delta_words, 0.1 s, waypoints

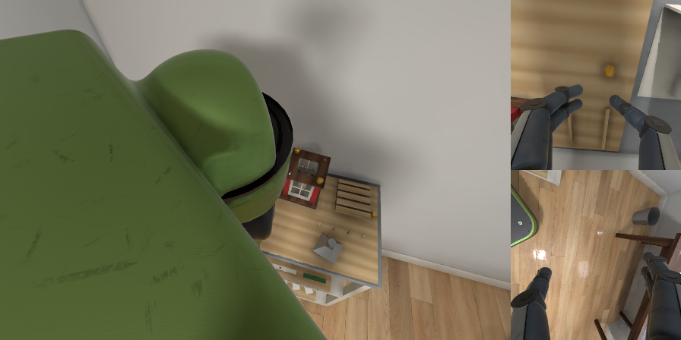R 406 887 -249, 43 90 2, 90 -43 3, 126, tips 0 -75 146, 12 74 147, -12 74 147. L -82 889 525, 4 100 -1, -95 4 32, 38, tips 0 28 145, 12 -27 147, -12 -26 146. Base. Head 68 55. Camera 998, 0 82 58, 100 0 0

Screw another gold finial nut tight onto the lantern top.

R right 0i500500500m500500500 L left 28 down 33 near 16 ccw 7 open 1t500500500i500501500m500500500 B500500500 E499500
